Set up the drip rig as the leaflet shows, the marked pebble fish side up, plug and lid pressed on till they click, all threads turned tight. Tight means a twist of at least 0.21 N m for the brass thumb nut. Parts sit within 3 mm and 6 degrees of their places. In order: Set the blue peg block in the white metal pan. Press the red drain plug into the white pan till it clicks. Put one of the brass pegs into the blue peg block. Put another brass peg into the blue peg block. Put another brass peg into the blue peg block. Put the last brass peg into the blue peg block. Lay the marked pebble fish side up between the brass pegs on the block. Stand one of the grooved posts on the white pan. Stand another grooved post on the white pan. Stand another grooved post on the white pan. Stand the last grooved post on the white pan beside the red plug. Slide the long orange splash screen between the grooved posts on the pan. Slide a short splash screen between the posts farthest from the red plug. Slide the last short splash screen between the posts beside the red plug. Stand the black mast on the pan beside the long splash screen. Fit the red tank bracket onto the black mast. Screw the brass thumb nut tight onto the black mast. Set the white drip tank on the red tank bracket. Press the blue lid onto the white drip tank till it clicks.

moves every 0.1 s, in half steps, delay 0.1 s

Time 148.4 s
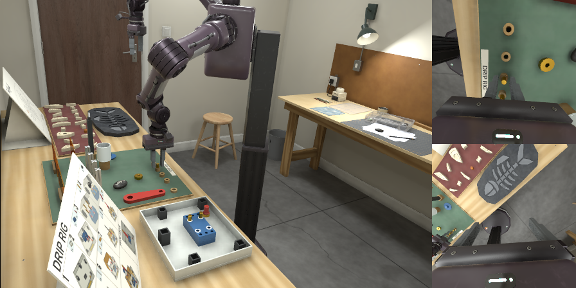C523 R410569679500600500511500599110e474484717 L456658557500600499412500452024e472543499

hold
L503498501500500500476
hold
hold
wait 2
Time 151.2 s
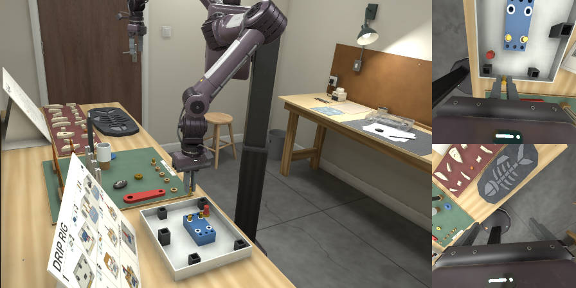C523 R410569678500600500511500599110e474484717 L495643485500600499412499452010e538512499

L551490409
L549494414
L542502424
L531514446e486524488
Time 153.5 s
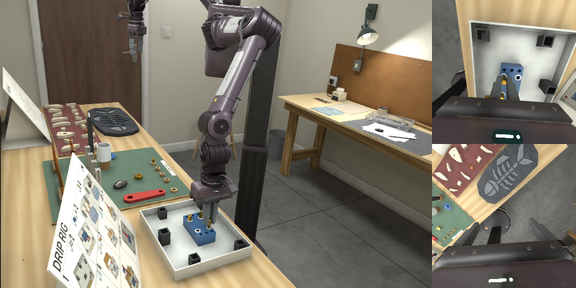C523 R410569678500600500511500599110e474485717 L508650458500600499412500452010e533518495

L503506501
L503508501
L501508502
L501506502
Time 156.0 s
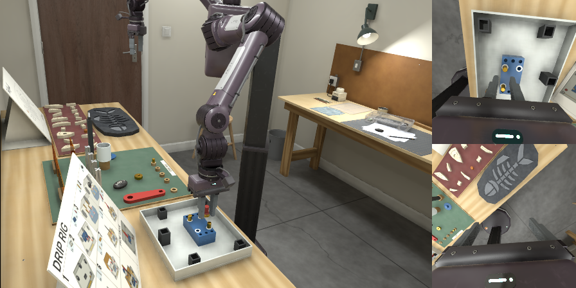C523 R410569678500600500511500599110e474484717 L504645467500600499412499452024e537513498

L453490594
L453496594
L451498594e488512492
L452498596e485518489
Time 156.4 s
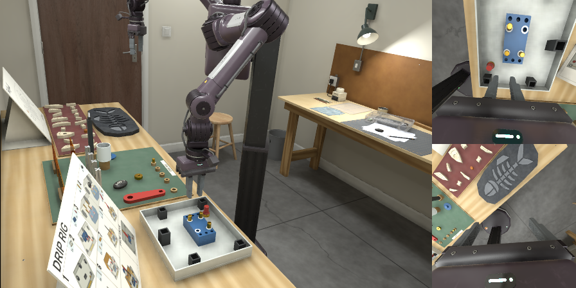C523 R410569678500600500511500599110e474484717 L493643488500600499412499452024e537513498

L452498598e474522485
L452498598e459528480
L452498596e449530478
L452500596e438532476
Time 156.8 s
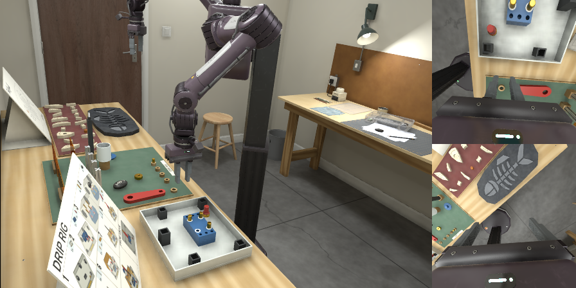C523 R410569679500600500511500599110e474485717 L482643509500600499412499452024e529519494

L453500596e425538477
L452498596
L452498596
L452498596
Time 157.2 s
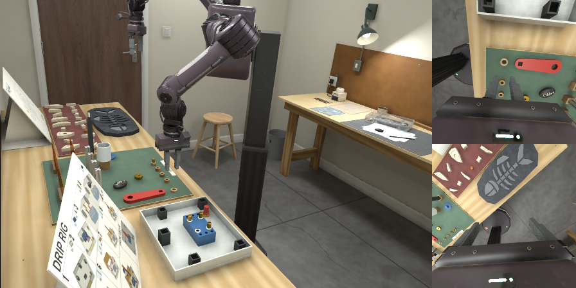C523 R410569678500600500511500599110e474484717 L470643530500600499412499452024e510527490

L453498596
L452500598503502501500
L454504597
L455510593500500500500
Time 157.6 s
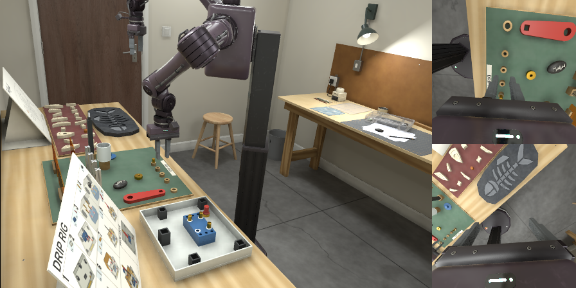C523 R410569678500600500511500599110e474484717 L459643551500600500412500453024e483536494

L461520582
L470530563e415528551
L482532540
L493526518
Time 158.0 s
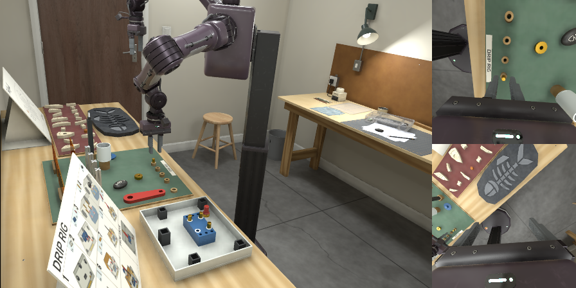C523 R410569679500600500511500599110e474484717 L451648566500600499412500452024e464542504

L502518504
hold
hold
L501498502
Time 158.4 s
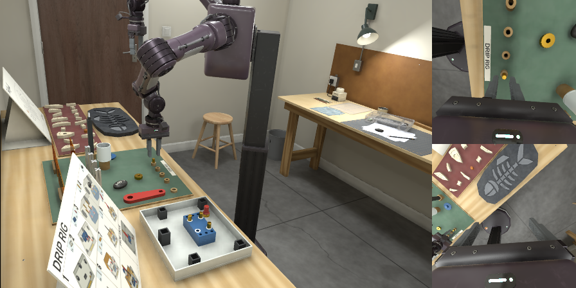C523 R410569679500600500511500599110e474484717 L451652567500600500412500452024e464543505

hold
L501508502
L503524501
L504532500
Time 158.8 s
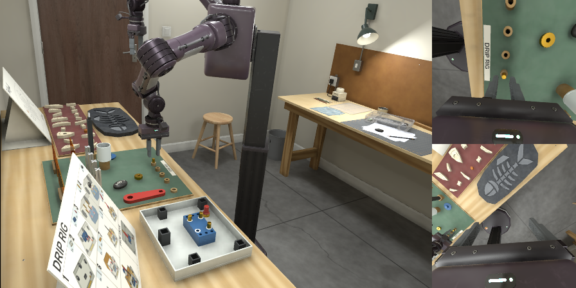C523 R410569679500600500511500599110e474484717 L450653568500600500412500452024e463545506

L502528499
L502518499
hold
L503500501
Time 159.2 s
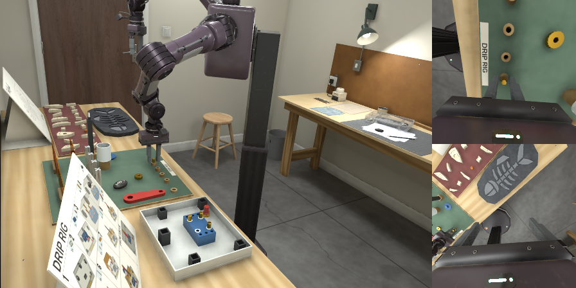C523 R410569679500600500511500599110e474484717 L450659568500600500412500452024e462547507

L503498501500500500476
hold
hold
hold
hold
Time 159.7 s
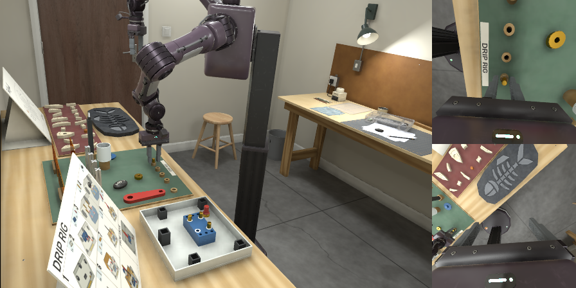C523 R410569679500600500511500599110e474484717 L450659568500600500412500452015e462547507

hold
hold
hold
L503480501
L503462497
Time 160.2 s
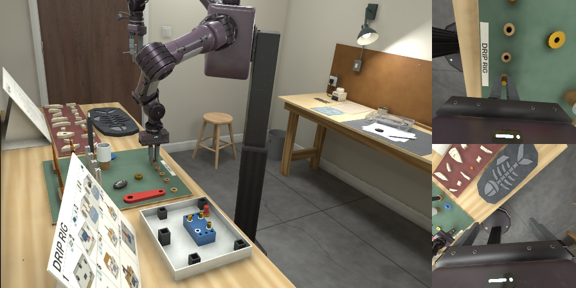C523 R410569679500600500511500599110e474484717 L450657568500600500412500452010e463546506

L511458480
L522462460
L531472435
L540482414
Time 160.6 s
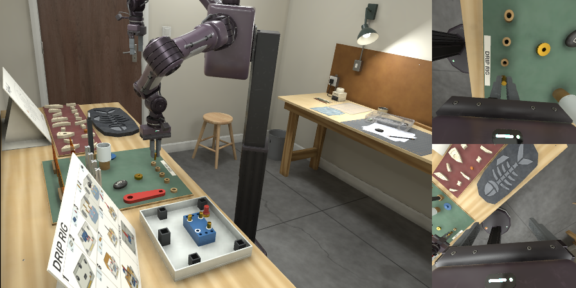C523 R410569679500600500511500599110e474484717 L454649559500600500412500452010e474540498

L545490405
L544492403
L544492403
L545490405500498500500e609460487
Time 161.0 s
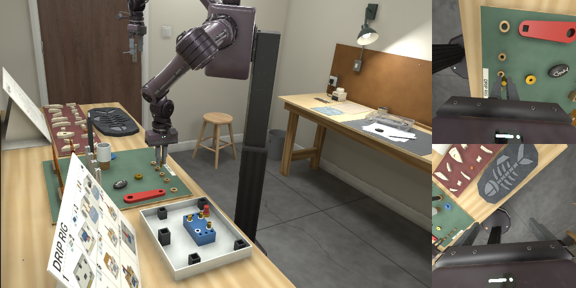C523 R410569678500600500511500599110e474484717 L464647538500600500412500452010e499531490

L545490405e605466497
L545492405e594468506
L544492403e576468511
L544490403e567470515
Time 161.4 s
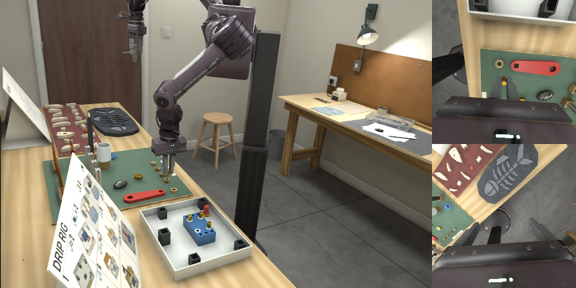C523 R410569678500600500511500599110e474484717 L473646516500600500412500452010e520523491

L544490403e557476517
L547492404
L545492405
L542490404
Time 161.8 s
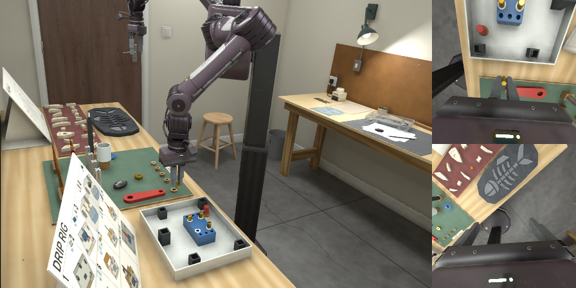C523 R410569678500600500511500599110e474485717 L483644495500600500412500452010e531517495

L544490403e516488508
L545490405e516494506
L545492405
L545492405
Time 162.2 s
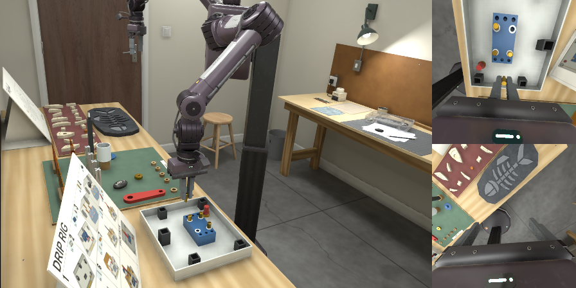C523 R410569678500600500511500599110e474484717 L492642473500600500412500452010e534514496

L543494410
L536500420
L528514443
L518526466
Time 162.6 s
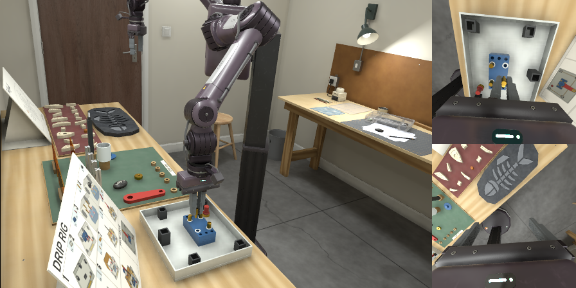C523 R410569678500600500511500599110e474484717 L500643456500600501412500452010e531516495

L509526485
L503520497
L501510502
L502502504
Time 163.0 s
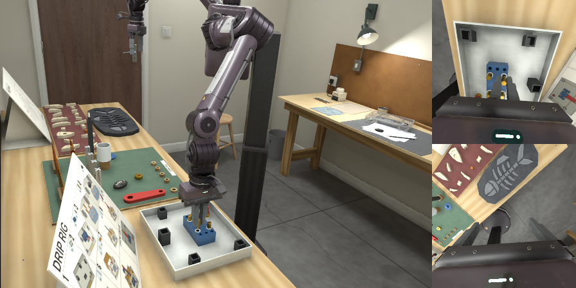C523 R410569678500600500511500599110e474484717 L501648453500600500412500452010e528519493

hold
hold
L503498501
Le504508500
hold
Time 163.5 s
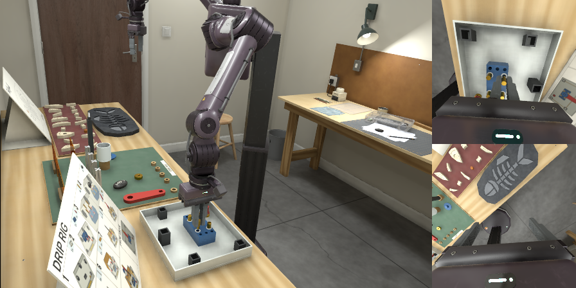C523 R410569678500600500511500599110e474484717 L501648454500600500412500452010e528519494

hold
hold
hold
L501500502
L502502504
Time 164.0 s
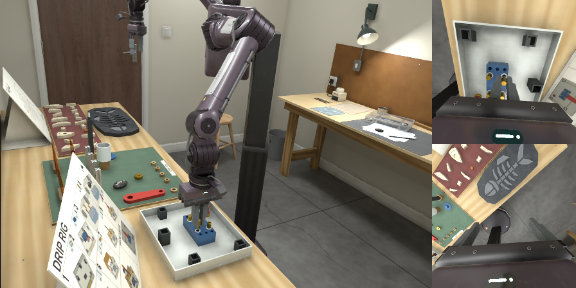C523 R410569678500600500511500599110e474484717 L501648454500600500412500452010e529520494

L502504504
L501504502
L501506502
L501508502
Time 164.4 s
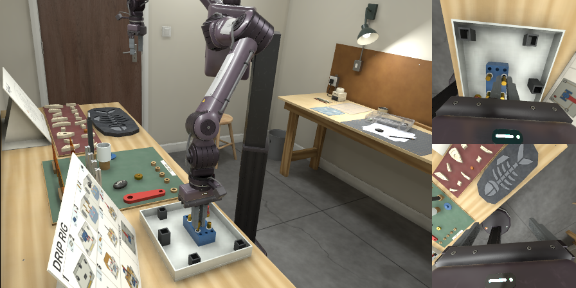C523 R410569678500600500511500599110e474484717 L501650454500600500412500452010e528520493

L503508501
L503508501
L503508501
L501508502
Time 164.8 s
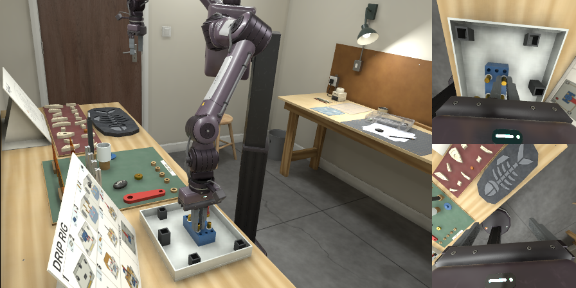C523 R410569678500600500511500599110e474484717 L501652454500600500412500452010e527522493

L501504502
hold
hold
L503498503500498500514
hold
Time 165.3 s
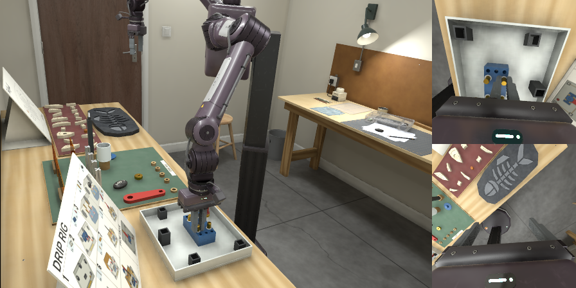C523 R410569678500600500511500599110e474484717 L501653454500600500413500451010e526522493

L503498501500500500500
hold
hold
hold
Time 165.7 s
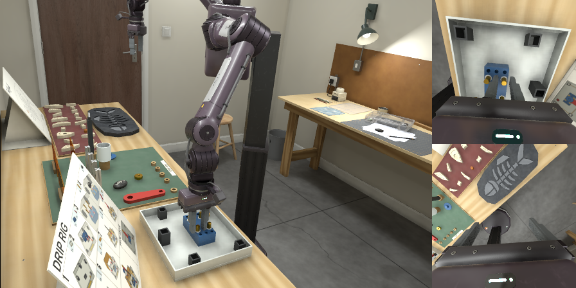C523 R410569678500600500511500599110e474484717 L501653454500600500413500451024e526522493

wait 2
L503480501
L500462504
L487460516500502500500
L472468531500504500531
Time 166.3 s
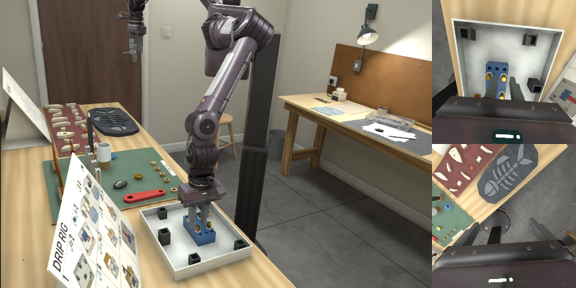C523 R410569678500600500511500599110e474484717 L499647455500600500412500452024e529518494

L453482548497514499500
L439494561497524499500
L430502566497532499500
L431504568497534499500e475512491
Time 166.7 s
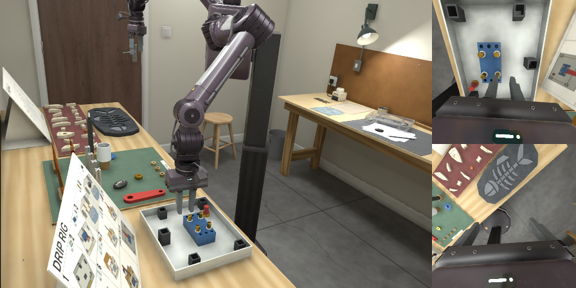C523 R410569679500600500511500599110e474484717 L486645467501600498406500467037e526517493

L433504567496534500500
L431504568496536500500
L432504570496536500500
L431504568496536502500
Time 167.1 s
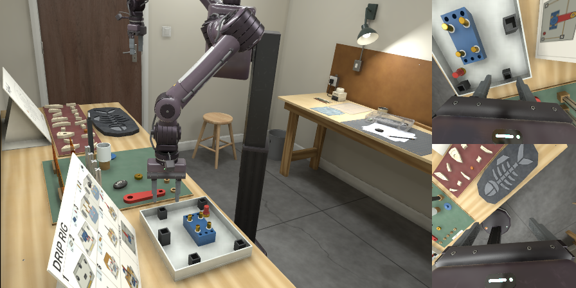C523 R410569678500600500511500599110e474484717 L471646482501600495400500493055e519520491

L431504568496534502500
L431504568496534500500
L431504568496536502500
L431504568496536502500
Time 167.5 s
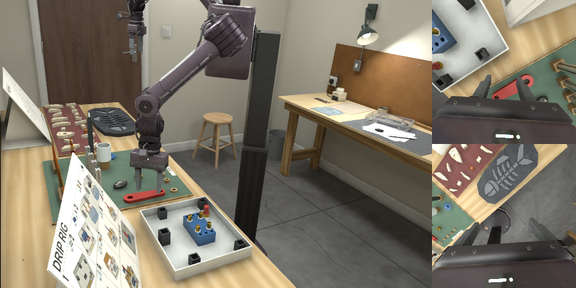C523 R410569678500600500511500599110e474484717 L455648496498600492402500520055e508525490

L433504567496534502500
L431504568496534502500
L431504568496534502500
L434506565496530502500
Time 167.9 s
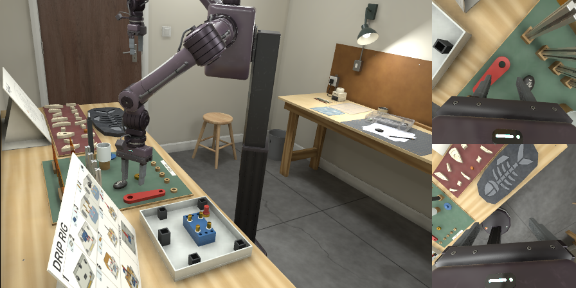C523 R410569678500600500511500599110e474484717 L439649511495599490411500545055e494532491

L445512554499520503500
L458518544
L477518527498502501500
L492516512
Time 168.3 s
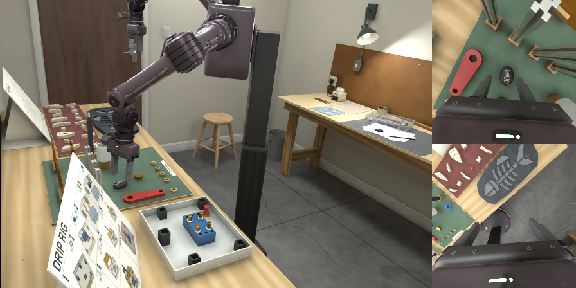C523 R410569679500600500511500599110e474484717 L429653520493599490416500554055e483538494

L502510504
L503502501
hold
hold
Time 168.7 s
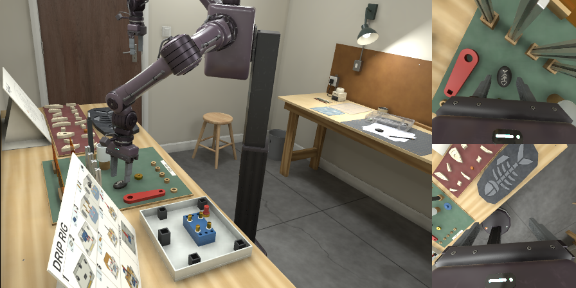C523 R410569678500600500511500599110e474484717 L429654521493599489416500554055e482538494

L502516504
L503534503e478510509
L503536501
L500524500
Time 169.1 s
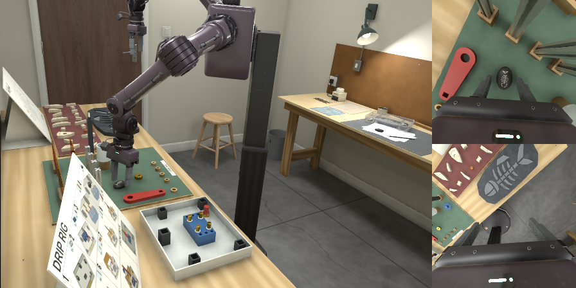C523 R410569678500600500511500599110e474484717 L429660521493599489416500554055e479540496

L504512500
hold
hold
L503498503500498500460
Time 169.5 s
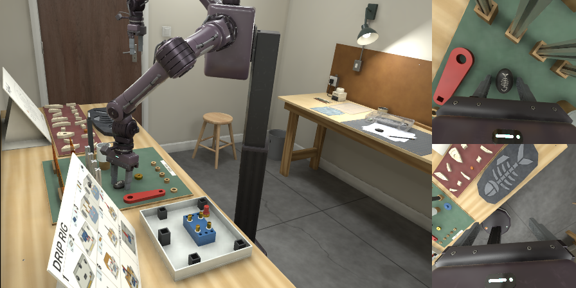C523 R410569678500600500511500599110e474484717 L429662521493599489416500554055e478541496

L501498502500498500460
L501498502500500500460
hold
L503498501501500502460
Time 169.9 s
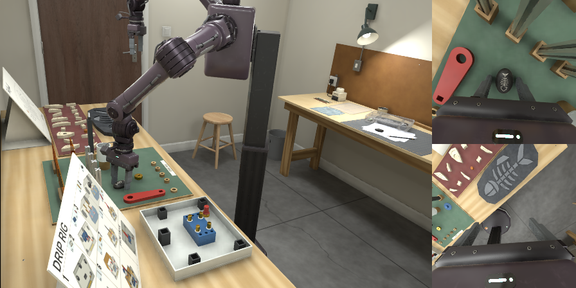C523 R410569678500600500511500599110e474484717 L429662521494599490415500553039e478541496

L503498501501500502461
hold
hold
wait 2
L507482497
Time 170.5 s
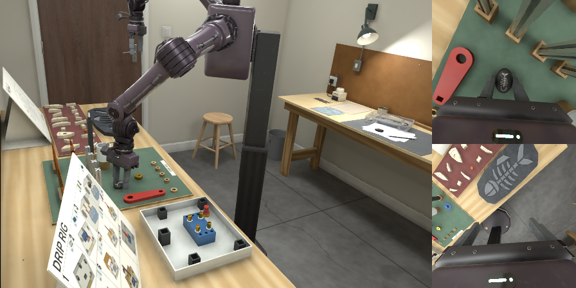C523 R410569678500600500511500599110e474484717 L429662521493599490415499553037e479541496

L517466489500498500500
L540462470500490500500
L561466455500482500500
L572474444500474500500
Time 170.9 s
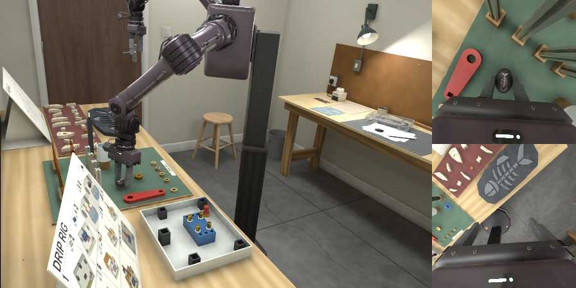C523 R410569679500600500511500599110e474484717 L435656516494599490413499549037e489535492

L577482440500466500500
L578486439500464500500
L575486440500464500500
L577484441500464500500
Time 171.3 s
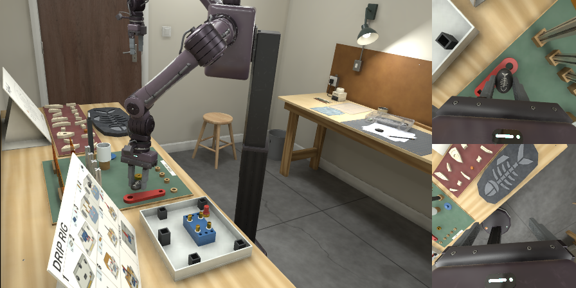C523 R410569678500600500511500599110e474484717 L451652502496599488403499525037e503527490

L577484441500464500500e559470501
L577484440500464500500e556474505
L577484440500464500500e551478507
L578486439499464498500e547476508
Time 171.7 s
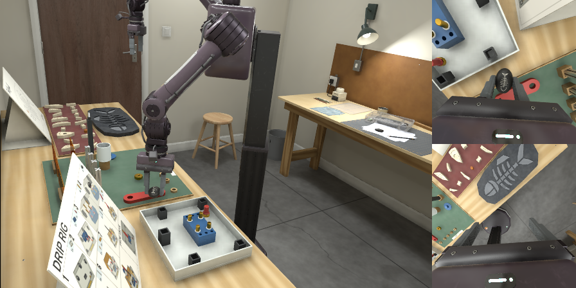C523 R410569678500600500511500599110e474485717 L468649489500599488400499498037e516520491

L577486440499462498500e543478510
L575484442500462500500
L577484440500464500500
L579486441500466500500
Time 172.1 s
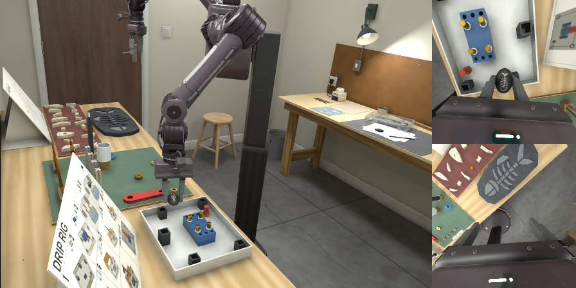C523 R410569678500600500511500599110e474485717 L484646476503599489405500469037e526515494

L575488442500470500500
L564498451500480500500e518500506
L549508462e509510501
L526516480500498500500
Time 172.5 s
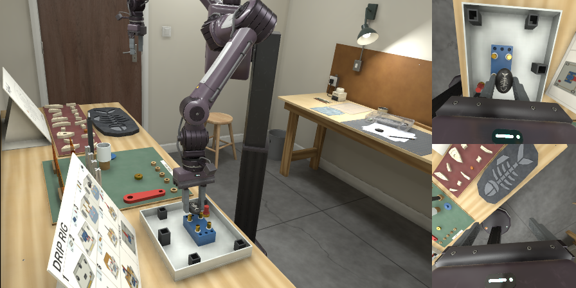C523 R410569678500600500511500599110e474484717 L499645464506599490412500452037e530514495

L510518493
L502510499
hold
L503498503
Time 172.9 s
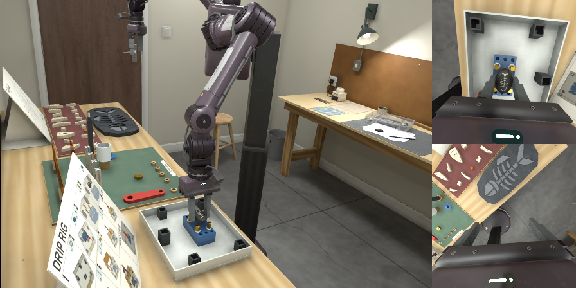C523 R410569678500600500511500599110e474484717 L501648461506599490412500452037e529515494

hold
hold
hold
hold
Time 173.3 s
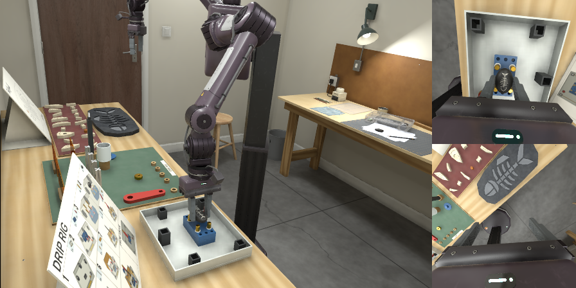C523 R410569678500600500511500599110e474484717 L502648462506599490412500452037e529515494

hold
hold
hold
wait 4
L502502504498502501500
